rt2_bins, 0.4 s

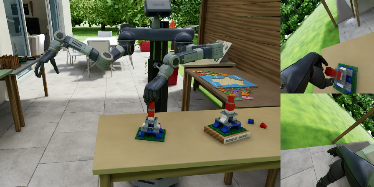R 562 -540 297, 0 0 -100, 91 -41 0, 96, tips 15 -12 123, 21 106 124, 4 106 125, -13 107 122, -28 104 102. L 590 109 202, 0 0 -100, -77 64 0, 28, tips 15 -17 125, 15 -76 125, 7 -44 74, -10 -41 65, -22 -40 58. Base. Camera 1654 354 632, -91 -26 -33, -28 96 0

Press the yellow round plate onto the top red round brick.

0 128 128 128 128 128 128 0 128 128 128 128 128 128 128 128 128 128 128 128 128 128 128 128 128 137 128 128 128 181 128 128 128 128 128 128 128 128 128 128 128 128 128 128 129 128 128 128
